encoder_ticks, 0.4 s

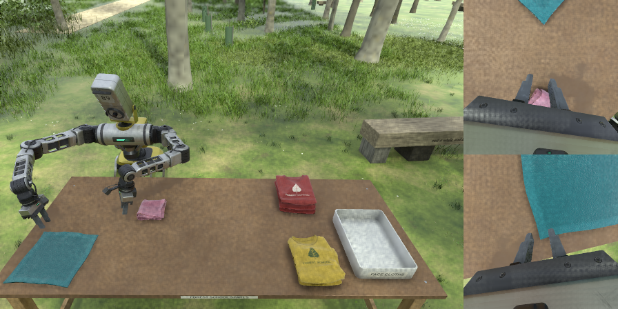R joints 101 38 -104 63 -71 81 -63, 576 -252 814, 6 17 -98, 100 -7 5, 31. L joints 99 29 -90 78 -76 84 -17, 526 98 851, 3 -23 -97, -92 -40 6, 32. Torso joints 228. Base. Camera 1523 551 1803, -84 3 -54, 3 100 2
3199,2479,870,2770,1236,2968,1334,31,3171,2378,1024,2931,1183,3009,1852,32,228,0,0,2048

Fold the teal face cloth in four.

3191,2480,870,2771,1233,2960,1332,31,3154,2185,1022,2734,1145,3002,1667,32,228,0,0,2048
